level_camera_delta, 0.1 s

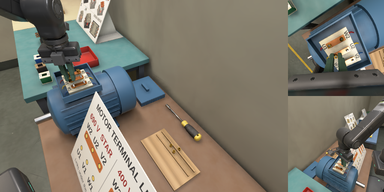R -256 374 475, 0 100 0, 99 0 13, 10. Base. Camera 629, 1 70 71, 100 -1 0

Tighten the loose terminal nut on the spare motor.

R500500501500500500515 B500500500
